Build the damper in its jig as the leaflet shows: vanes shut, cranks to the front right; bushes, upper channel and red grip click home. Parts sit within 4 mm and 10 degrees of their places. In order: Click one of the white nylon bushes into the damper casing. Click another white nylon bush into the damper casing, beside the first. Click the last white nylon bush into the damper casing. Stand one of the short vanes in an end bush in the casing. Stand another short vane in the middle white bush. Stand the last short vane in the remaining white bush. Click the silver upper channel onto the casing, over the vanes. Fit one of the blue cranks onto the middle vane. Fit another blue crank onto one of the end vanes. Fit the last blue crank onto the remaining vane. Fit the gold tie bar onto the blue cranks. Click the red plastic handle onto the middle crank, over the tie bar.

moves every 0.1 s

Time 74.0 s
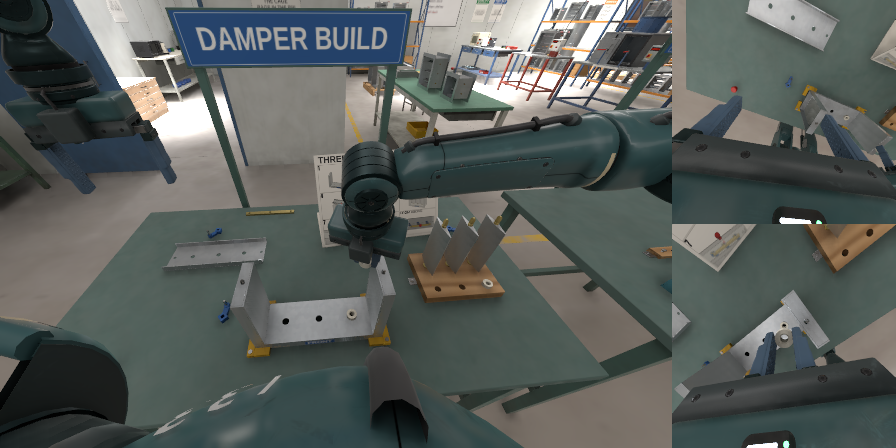C542 R512587320509597525593501464023e581521296 L417552330501600500597499525110e375523273 E511542

R467542496500502500500
R472547496500503501500
R475548496500503501500e468528509
R476549496500502501500e470527506 Le500501501
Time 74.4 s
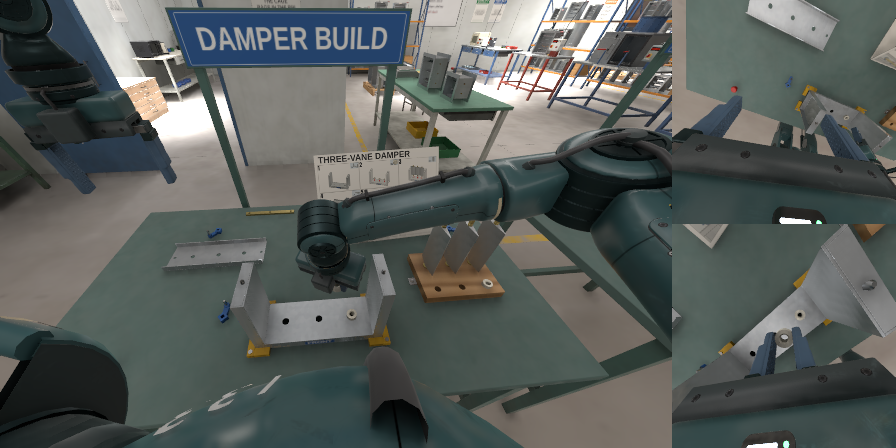C542 R500607318510597524592501460023e566533301 L417552330501600500597499525110e375523273 E511542

R477549496500502500500
R480547497500502500500
R483540498500502501500
R490530498
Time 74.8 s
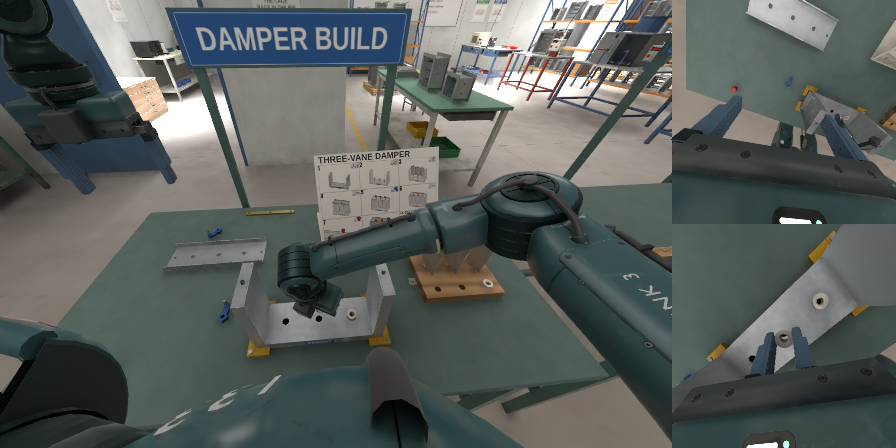C542 R491626317510597523591500458023e555545302 L417552330501600500597499525110e375523273 E511542

R496519499
R499509500
R500503500
hold
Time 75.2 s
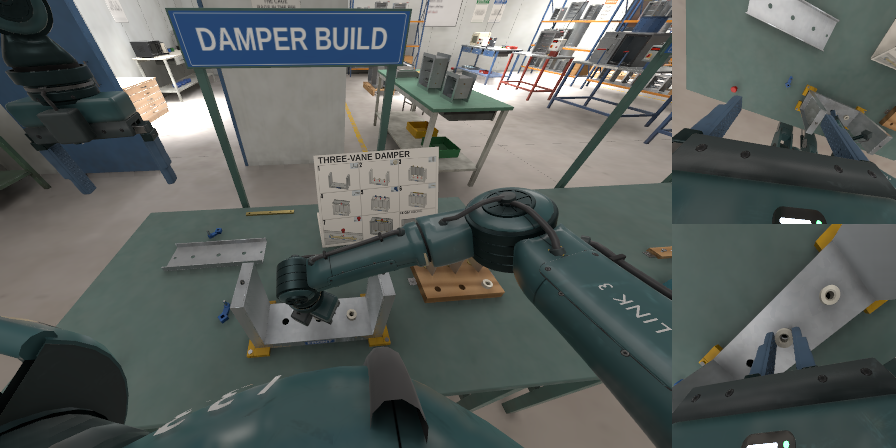C542 R490631316510597523590501457023e554549301 L417552330501600500597499525110e375523273 E511542

hold
R500505500
R500510500e497504499
R500512500e496505499
R500511500e497504499
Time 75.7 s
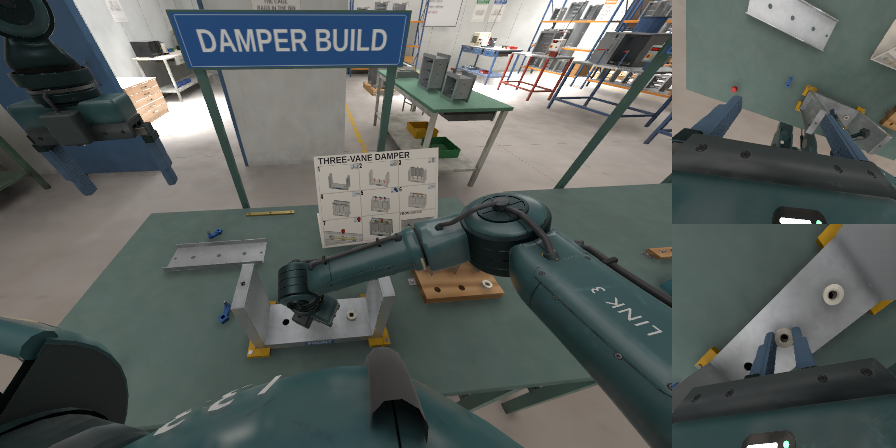C542 R490635317510597523590501457023e553551301 L417552330501600500597499525110e375524273 E511542

R500508500
hold
hold
R500504500
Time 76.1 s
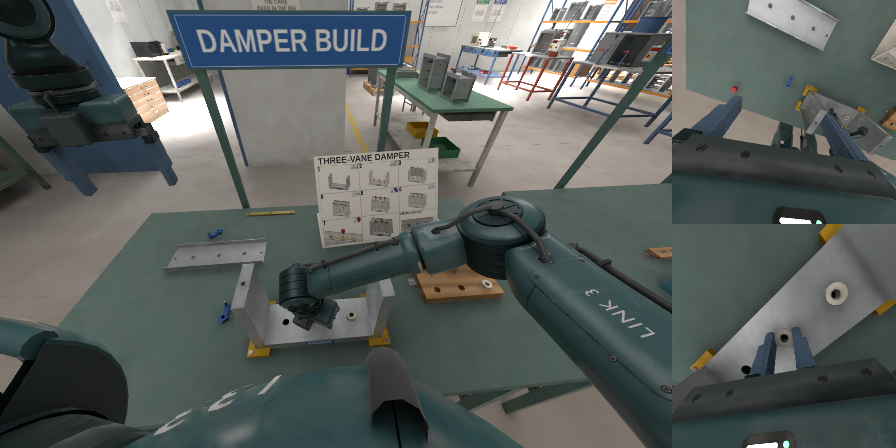C542 R490637317510597523590501457023e552552301 L417553330501600500597499525110e375524273 E511542

R501508501
R501512501
R501515501
R501516501
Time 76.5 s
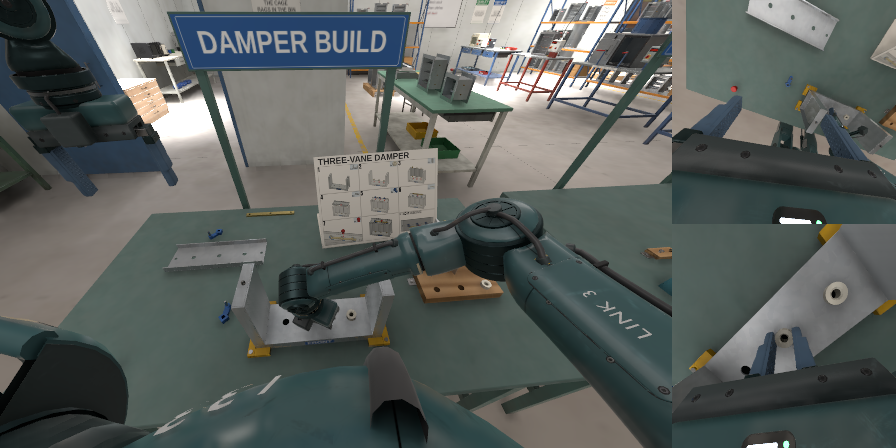C542 R490638317510596524590501457023e552553301 L417553330501600501597499525110e375524274 E511542

hold
R501515502499501500500
hold
hold
R500510501
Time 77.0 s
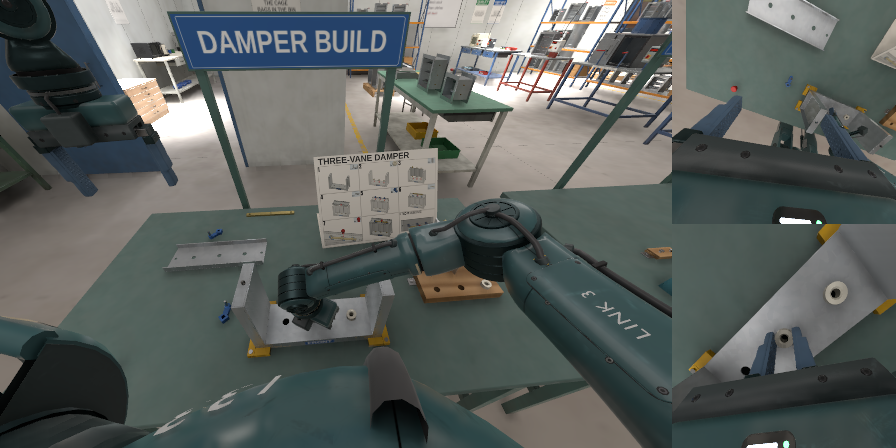C542 R490638317511596524590501457023e551553301 L417553330501600500597499525110e375524274 E511542

R500506501
R500502500
R500498500
hold
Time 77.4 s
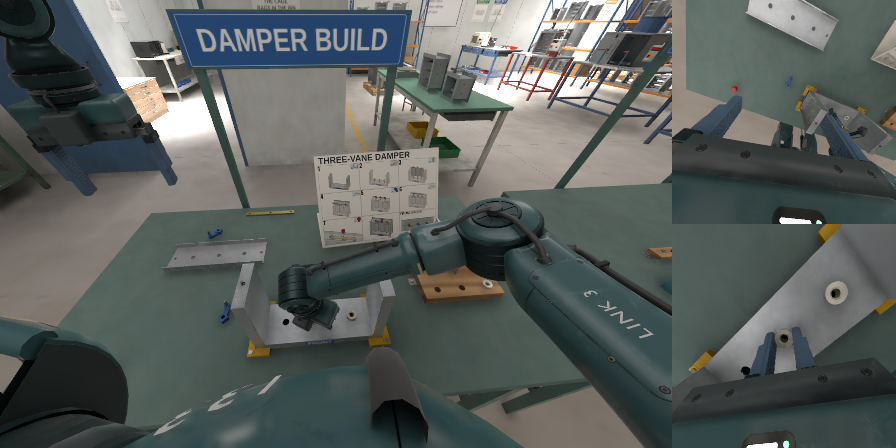C542 R490637316511597524590501457023e552552301 L417553330501600500597499525110e375524273 E511542

R500497500
hold
hold
R500498500500500500517
R500499500
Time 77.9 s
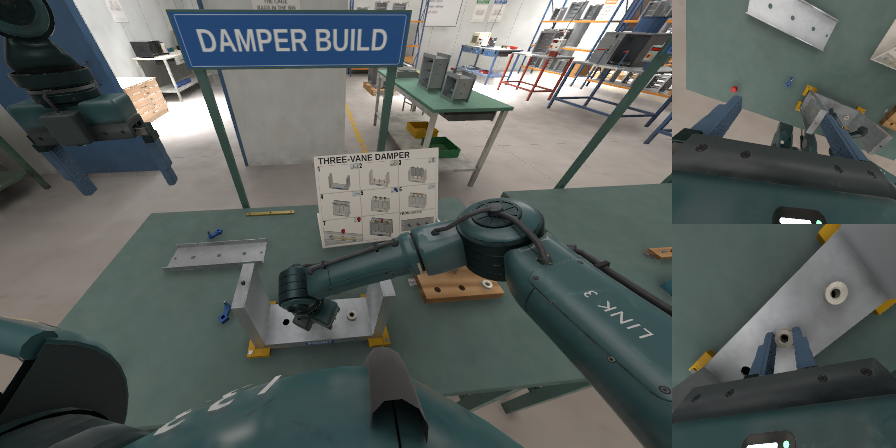C542 R490637317511597524590501457029e552553301 L417552330501600500597499525110e375524273 E511542

hold
R500501499
hold
hold
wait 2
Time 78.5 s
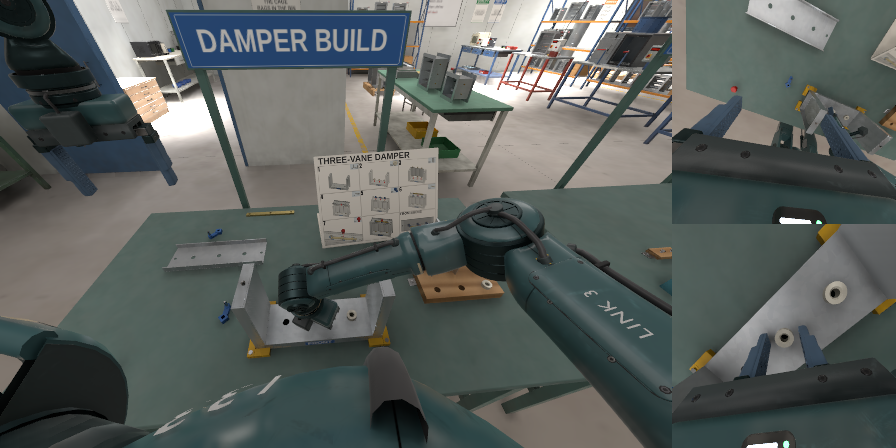C542 R490637317511597523590501457040e552553301 L417553330501600500597499525110e375524273 E511542

R500494500
R501486500
R505473501e508479503
R510462502500500500506
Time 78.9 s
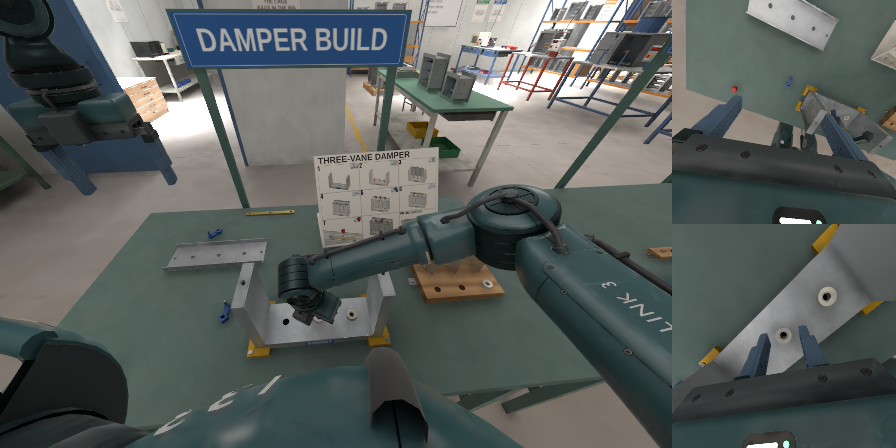C542 R491628317511597524590501457041e554548301 L417552330501600500597499525110e375523273 E511542

R515453503
R520450503
R522450503
R523450503e526469495
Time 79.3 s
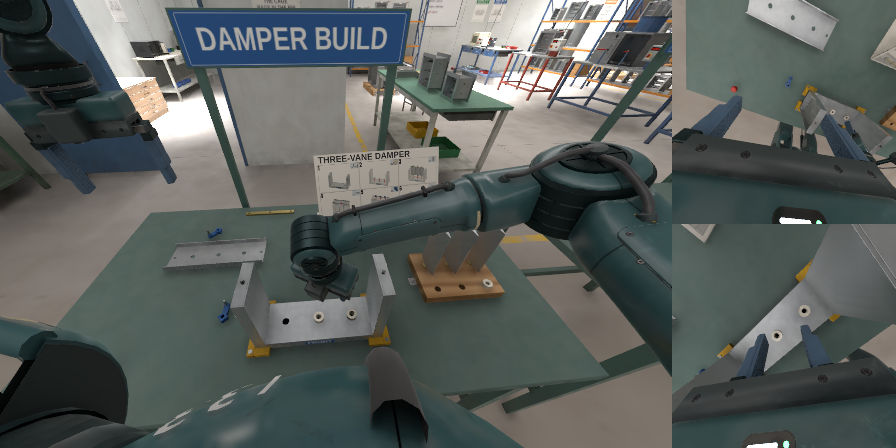C542 R499607318510597524590501457046e565535301 L417552330501600500597499525110e375523273 E511542

R526452504e529469492
R530455504e533472489
R537461504
R543467504
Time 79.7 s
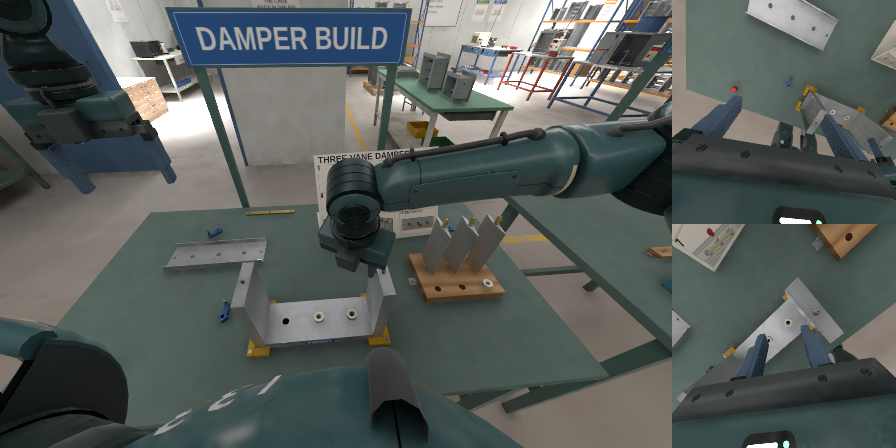C542 R513589319510597524590501457046e579523297 L417552330501600500597499525110e375523273 E511542

R549478504
R552487504
R554497504
R554505504e543505473
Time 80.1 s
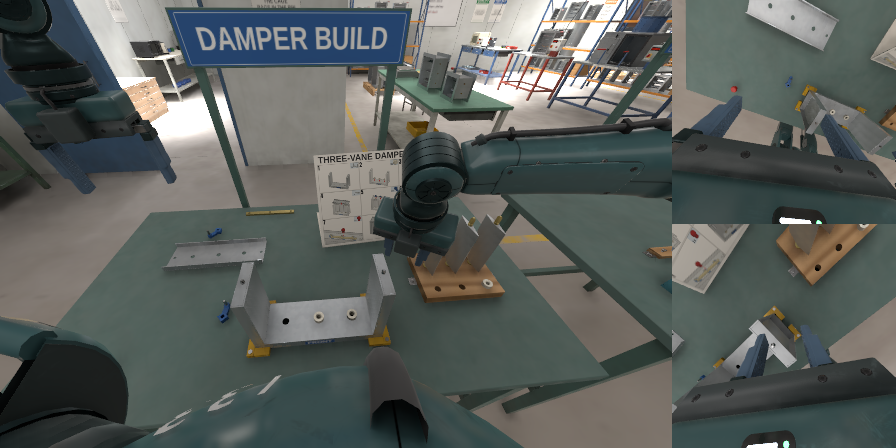C542 R535584321510597524590501457046e599522287 L417552330501600500597499525110e375523273 E511542

R553513505499497499500e541507471
R552516508500493499500
R550520510500489500500
R549522511500485500500
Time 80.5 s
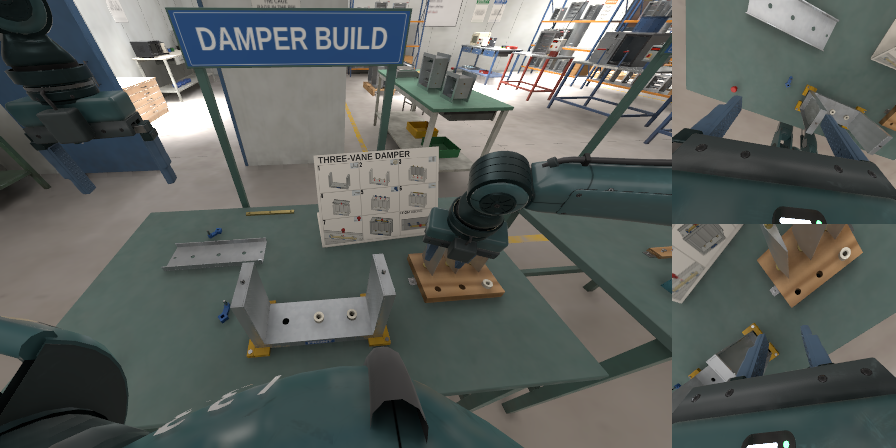C542 R557592325507597525595501468046e615527274 L417552330501600500597499525110e375523273 E511542

R547524512500483499500
R546526513500483499500
R544527514500483500500e516513477
R544529515501483500500
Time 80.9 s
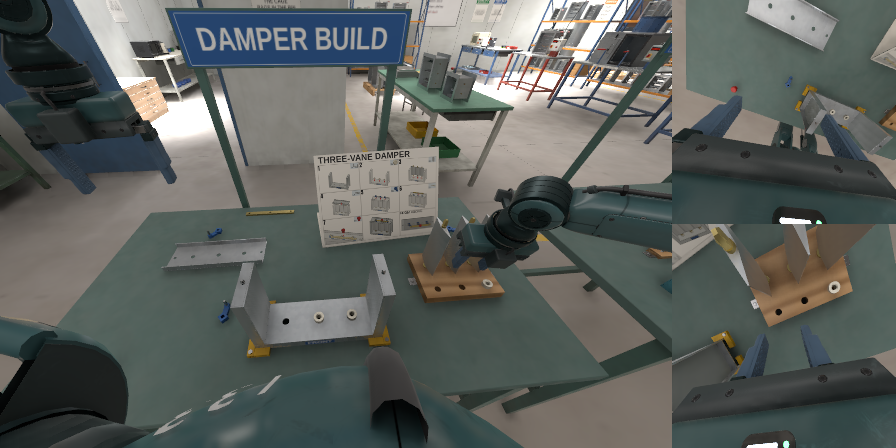C542 R577603330501597526600501493046e625534263 L417552330501600500597499525110e375523273 E511542

R543529515501483500500
R542531514500483499500
R542531515500483500500
R541531515501483500500
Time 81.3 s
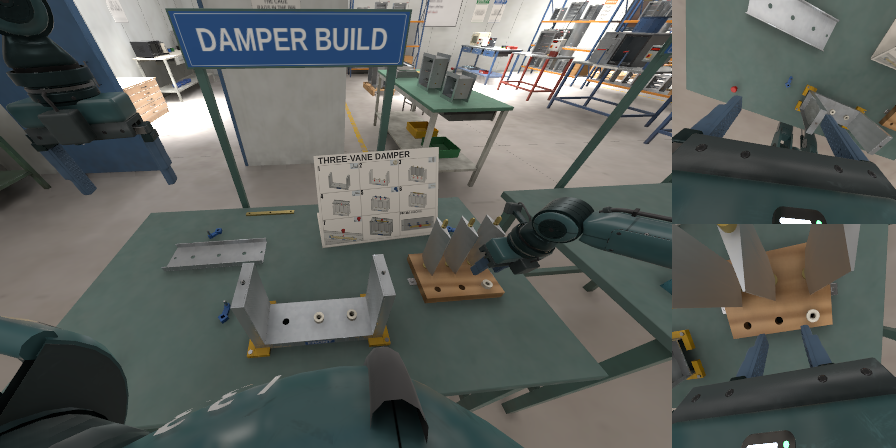C542 R595616337495596526599501517046e628540257 L417552330501600500597499525110e375523273 E511542

R537531513501484500500
R531529511501486499500
R519523507501491499500
R508516503500496500500
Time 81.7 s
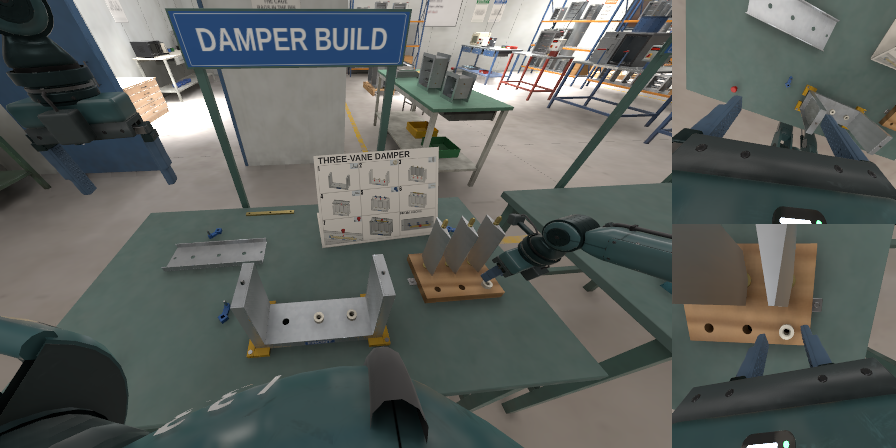C542 R606627340491596526594500533046e628546258 L417552330501600500597499525110e375523273 E511542

R502509500500499500500e499501502
Re499498503
hold
hold
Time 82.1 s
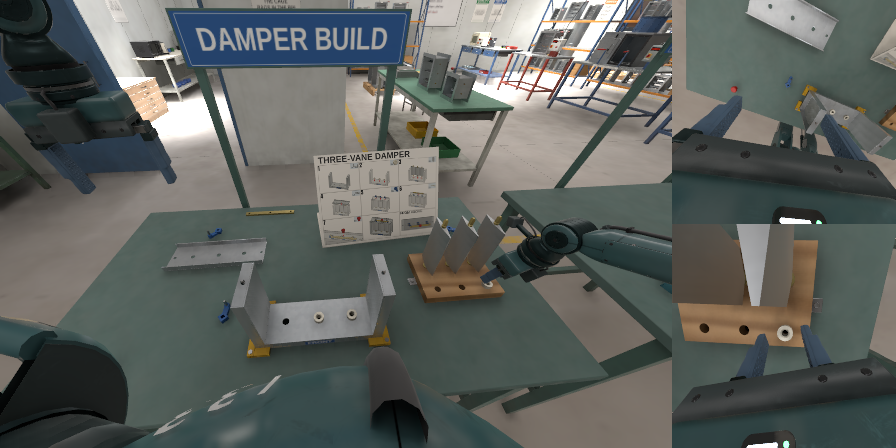C542 R606628341491596526594500533046e627546259 L417552330501600500597499525110e375523273 E511542

R499504501
R499508501
R500512501500499500500
R500514500
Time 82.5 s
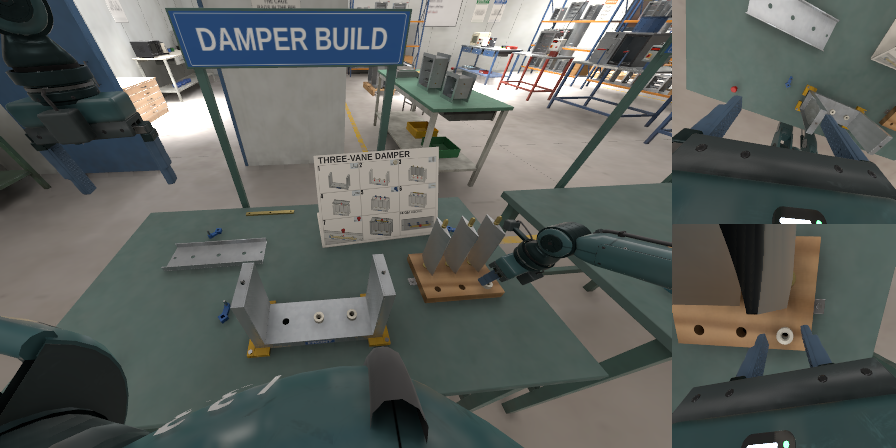C542 R606632341491596526594500534046e627547260 L417552330501600500597499525110e375523273 E511542

R500514500
R500511500
hold
hold
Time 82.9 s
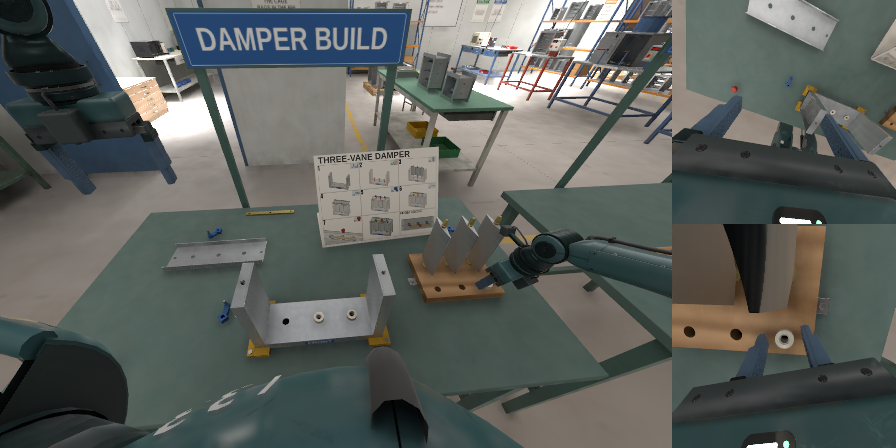C542 R606636341491596526594500534046e626549261 L417552330501600500597499525110e375523273 E511542

hold
R500500500500500500460
R500500500500500500460
R500500500500500500460
R500500500500500500465
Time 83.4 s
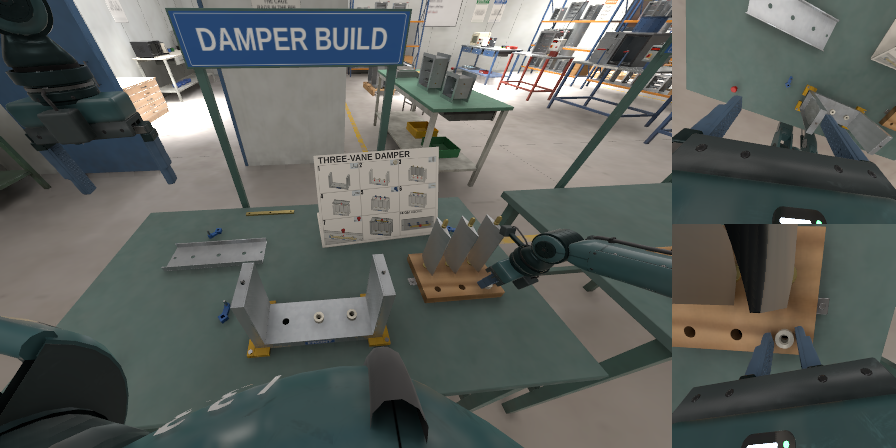C542 R606636341491596526594500534027e626549261 L417552330501600500597499525110e375523273 E511542

hold
hold
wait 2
R500494500
R500487500
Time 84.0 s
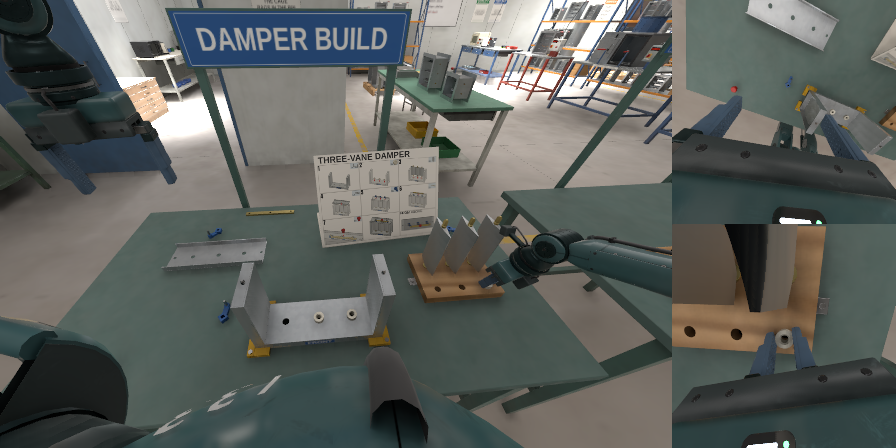C542 R606635341491596526594500534023e626549261 L417552330501600500597499525110e375523273 E511542

R501475498
R503465495
R504455493e509480484
R504450492e507480483
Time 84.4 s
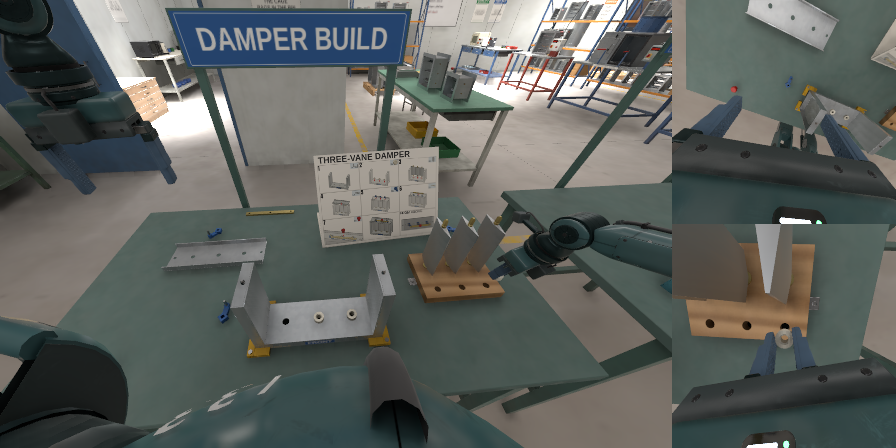C542 R607621339491596526594499534023e629543256 L417552330501600500597499525110e375523273 E511542

R503447494e506481485
R501447497
R499448501
R499448504
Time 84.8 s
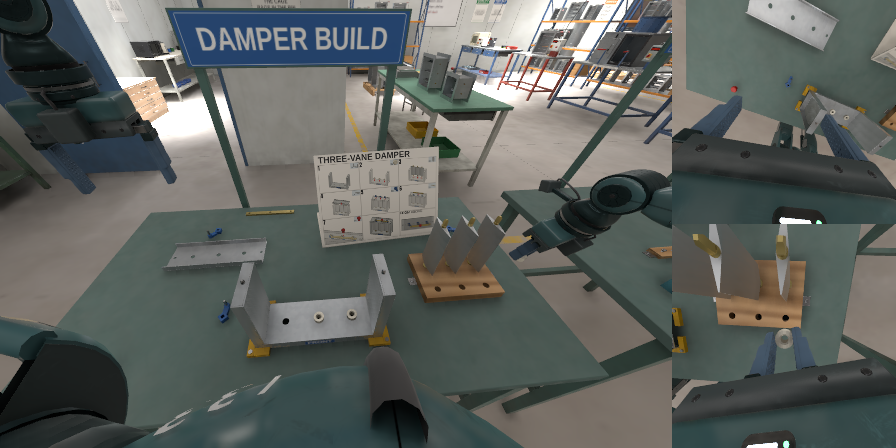C542 R608599337491596526594500534023e631536251 L417552330501600500597499525110e375523273 E511542

R499447506
R498448507e496482505
R498453506e495481506
R498459506
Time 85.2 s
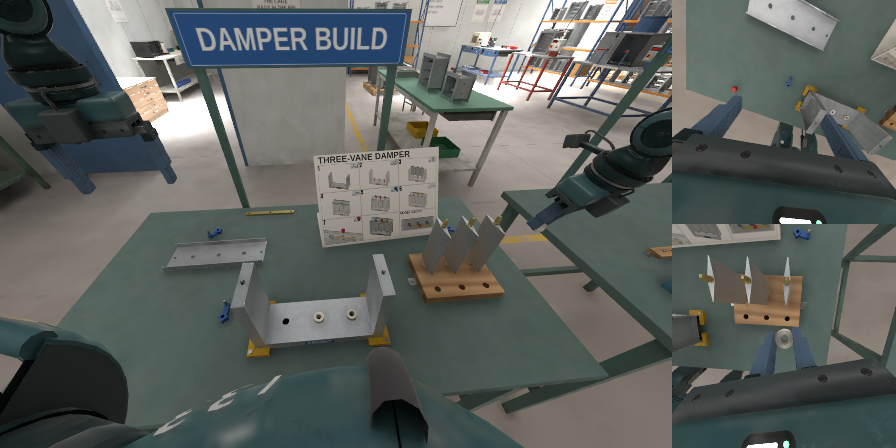C542 R607577340491596526594500534023e629529252 L417552330501600500597499525110e375523273 E511542

R499470504
R499482503
R499492502500501500500
hold
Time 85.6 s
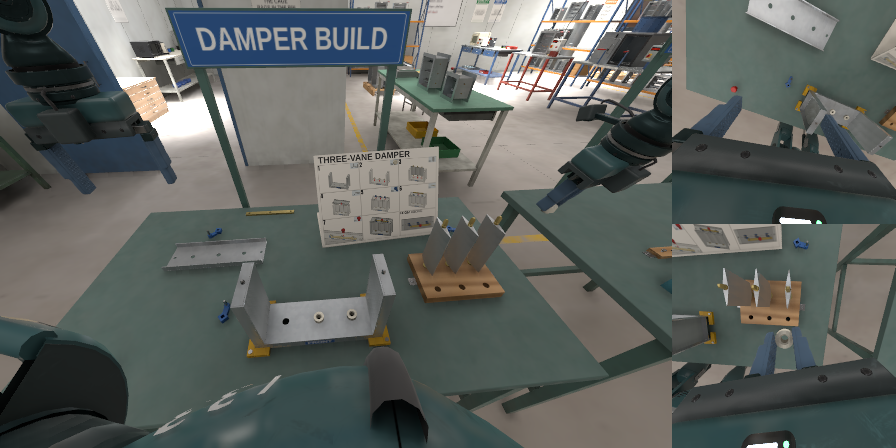C542 R606568341491596526594500534023e628526254 L417552330501600500597499525110e375523273 E511542

hold
hold
B502498505
B508495518
B517492536
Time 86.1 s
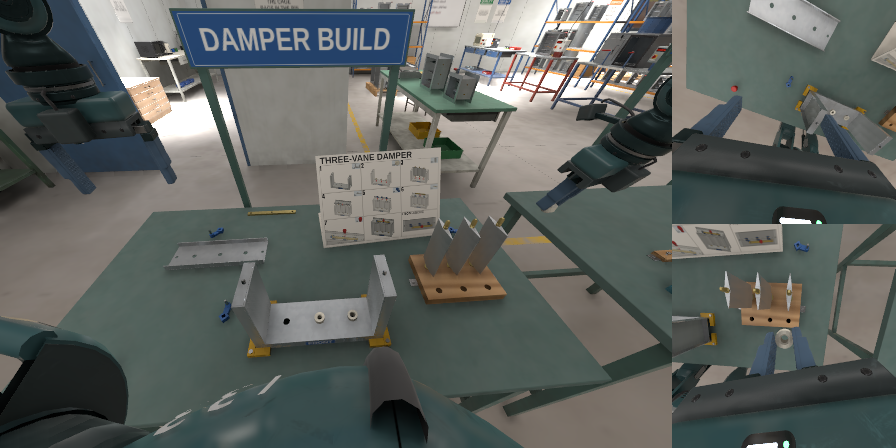C542 R606568341491596526594500533023e628526255 L417552330501600500597499525110e375523274 E511542

B525489552
B530487561
B530486563
B527487557
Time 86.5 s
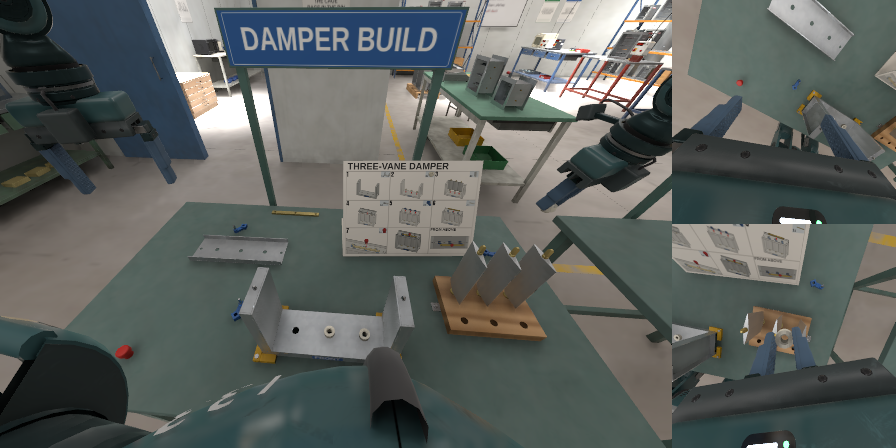C542 R606568341491596526594500533023e628526254 L417552330501600500597499525110e375523273 E511542

B522490545
R500499499 B514494528
hold
hold
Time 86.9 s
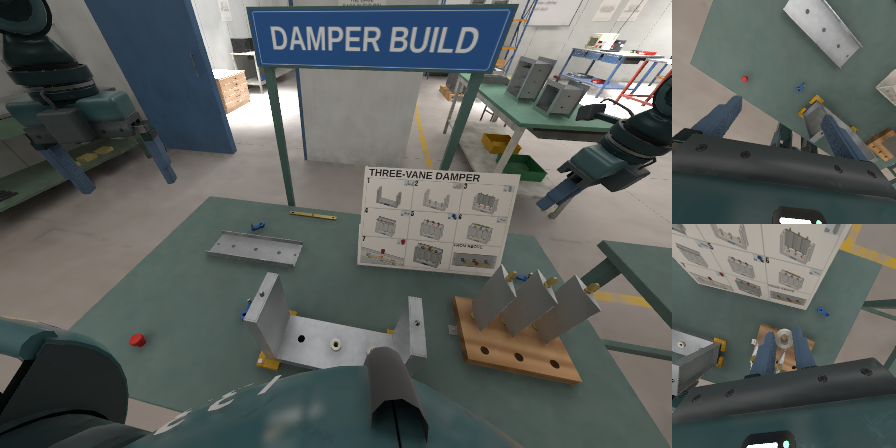C542 R606568341491596526594500533023e628526254 L417552330501600500597499525110e375523273 E511542

hold
hold
hold
hold
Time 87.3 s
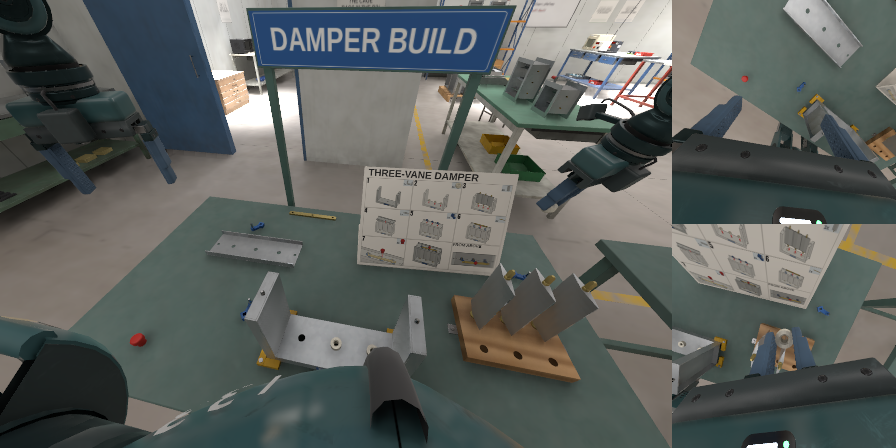C542 R606568341491596526594500533023e628526254 L417552330501600500597499525110e375523273 E511542

hold
R493501498500499500500
R485502496500497500500
R472506493500494500500
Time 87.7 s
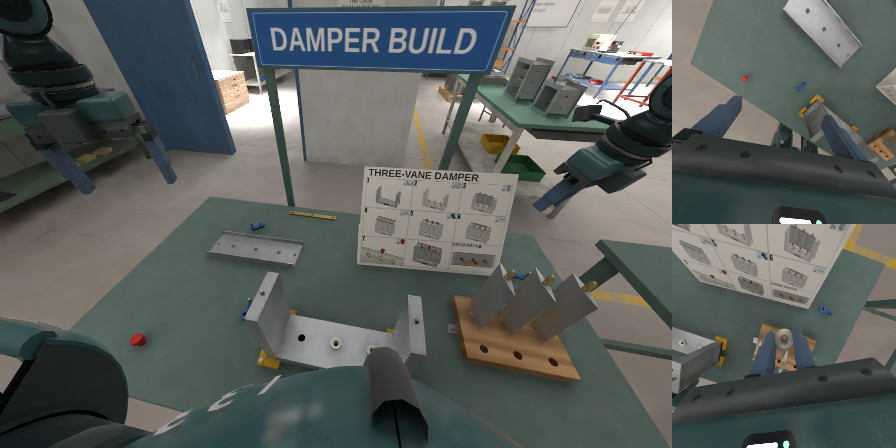C542 R603568340490596526594500535023e628526254 L417552330501600500597499525110e375523273 E511542

R461511490500491500500
R452516488500489500500
R448518486500488500500e496501509
R446519486500488501500e494499512
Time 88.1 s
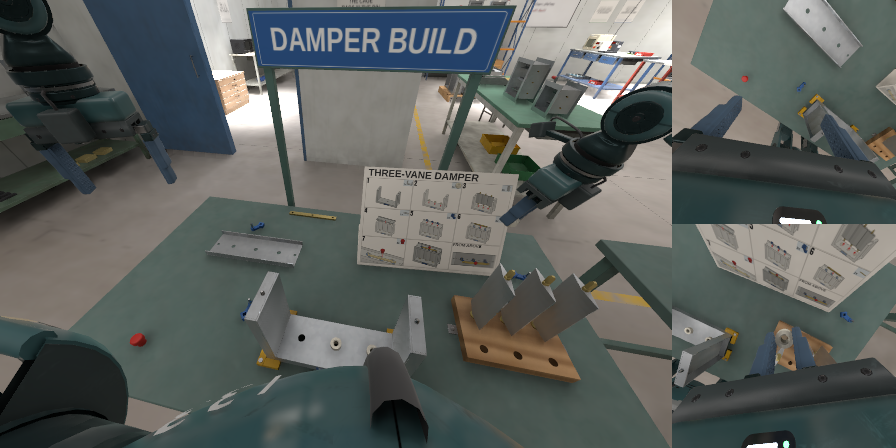C542 R584574336487596524587499548023e627527256 L417552330501600500597499525110e375523273 E511542

R447519486500488501500
R447520486500488500500
R447520486500488500500
R447519486500488500500e484500525
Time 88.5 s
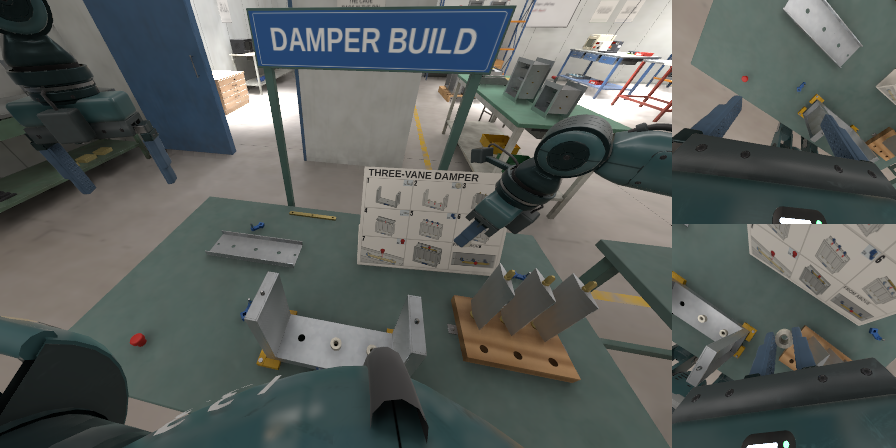C542 R562583330483596522578499563023e623528264 L417552330501600500597499525110e375523273 E511542

R447519487500488501500e481500527
R447518487500489501500
R447518487499489500500
R447517487500488500500
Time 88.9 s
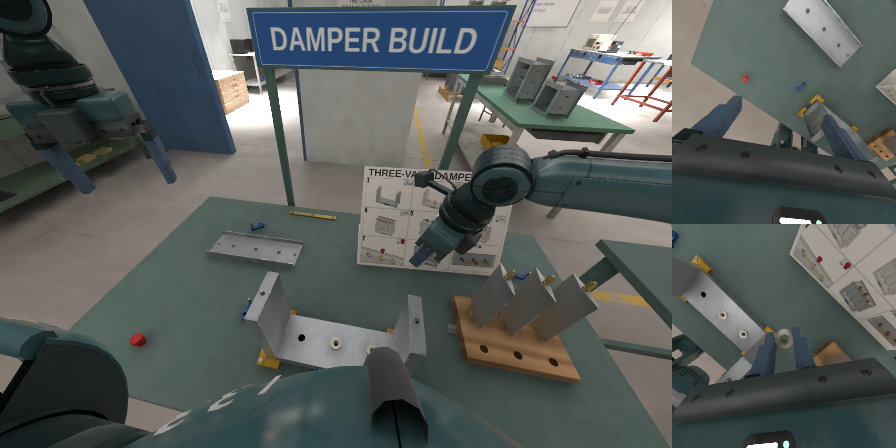C542 R539590324480596518566500575023e614528276 L417552330501600500597499525110e375523273 E511542

R446517487500488500500e469505531
R446517487500488501500e465504530
R447519487500488500500e462506529
R449521486500488500500e461510526
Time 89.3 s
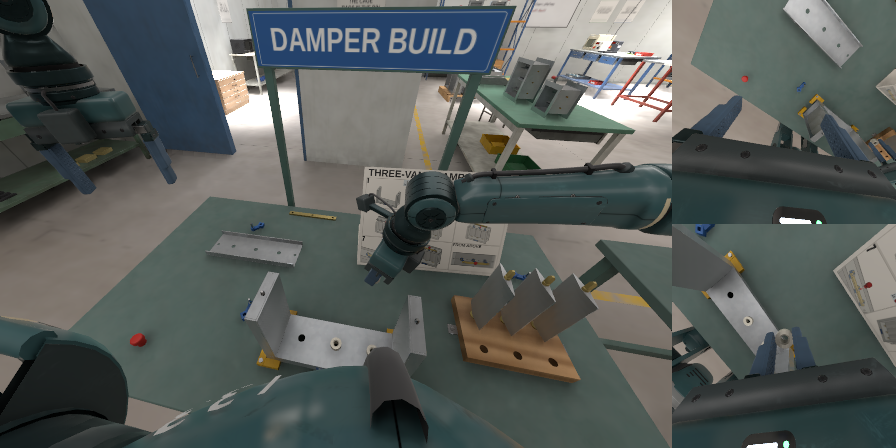C542 R516598319477596514552500585023e599531289 L417552330501600500597499525110e375523273 E511542

R451524486500488500500e458514524
R453528485500489501500e460517520
R455531484500489501500
R458535483500488500500
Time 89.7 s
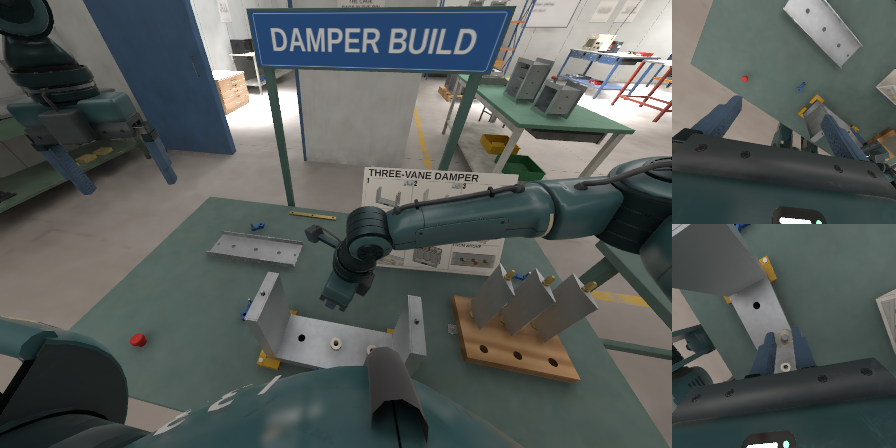C542 R496610312475596510537500593023e582538298 L417552330501600500597499525110e375523273 E511542

R460536483501488500500
R466538484501489501500
R472535487500491501500
R483528492500494500500
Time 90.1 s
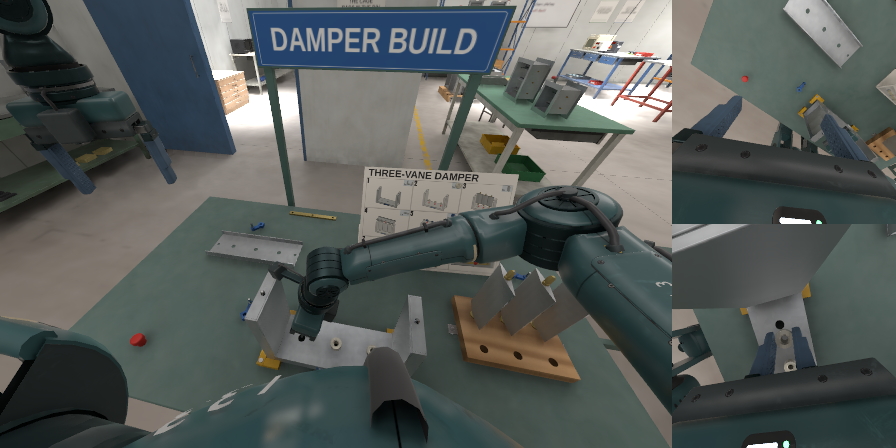C542 R481626306474596506522500598023e567549301 L417552330501600500597499525110e375523273 E511542

R493519496e489509500
R499510499
hold
hold
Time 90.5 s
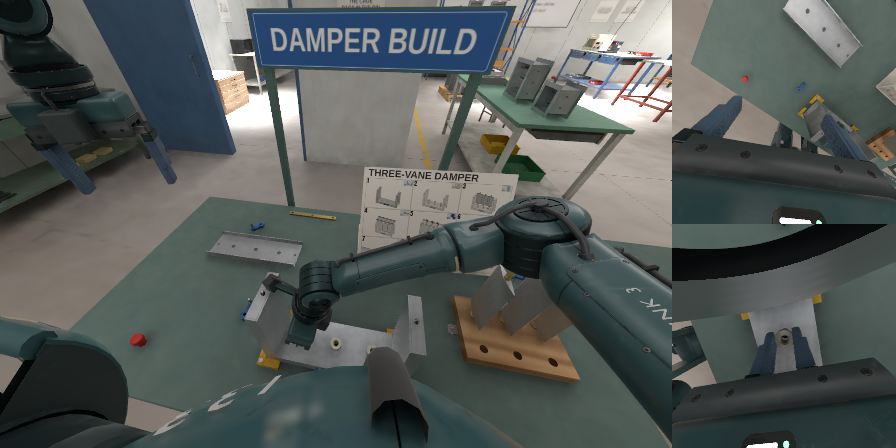C542 R479631305474596506519499598023e564552301 L417552330501600500597499525110e375523273 E511542

hold
R500502500
R500506500
R499509500
R499510500
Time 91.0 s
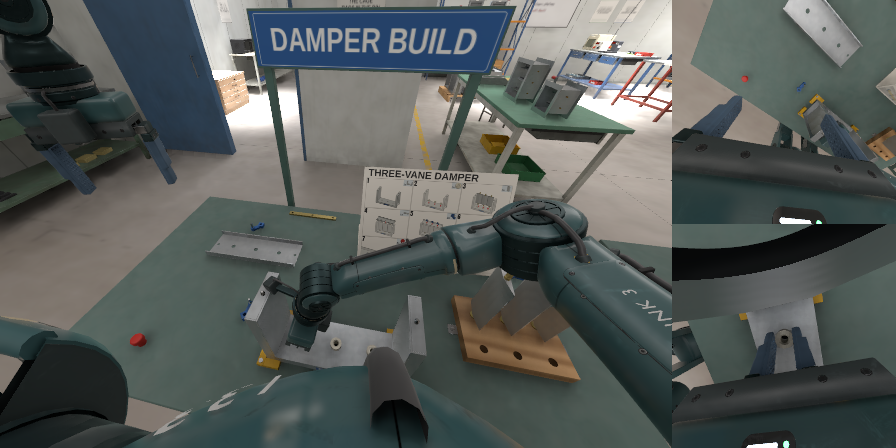C542 R479633305474596506520499598023e564553301 L417552330501600500597499525110e375523273 E511542

R499509500
R499507500
R500504500
R500502500
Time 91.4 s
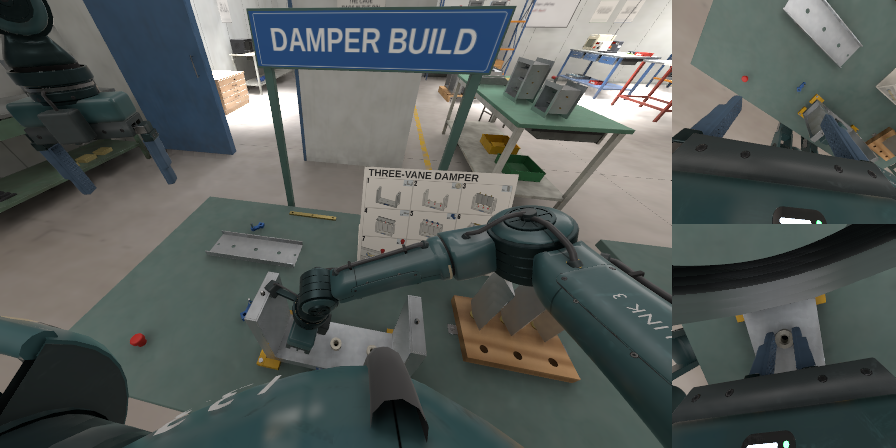C542 R479636305474596506520499598023e563555300 L417552330501600500597499525110e375523273 E511542

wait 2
R500505500
R499508500
R499512500
R499515500
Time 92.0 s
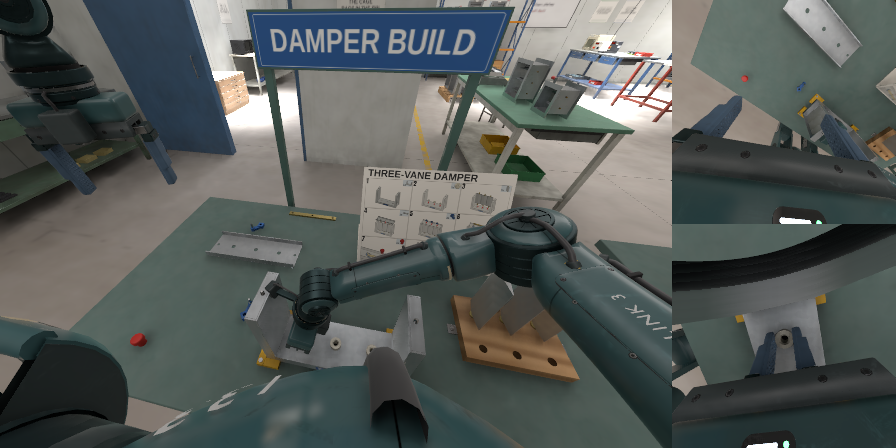C542 R479637305474596506520499598023e563556301 L417552330501600500597499525110e375523274 E511542

R499515500
hold
hold
R499511500
R500507500
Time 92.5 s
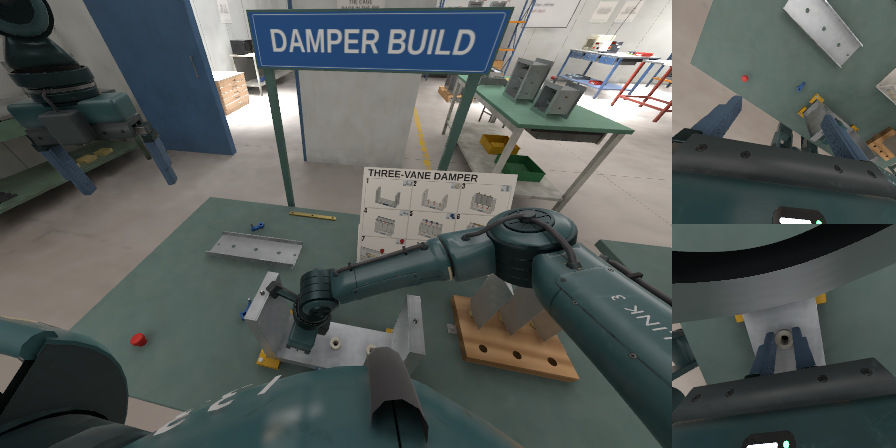C542 R479637305473596507520499598023e563556301 L417552330501600500597499525110e375524274 E511542

R500502500
R500499500
R500498499
hold
hold
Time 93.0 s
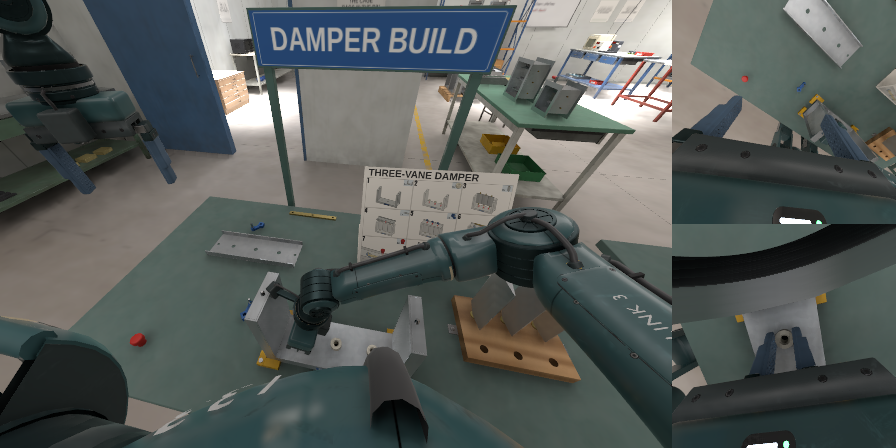C542 R479636305474596506520499598023e563556300 L417552330501600500597499525110e375523273 E511542

hold
R500499500499500500517
hold
hold
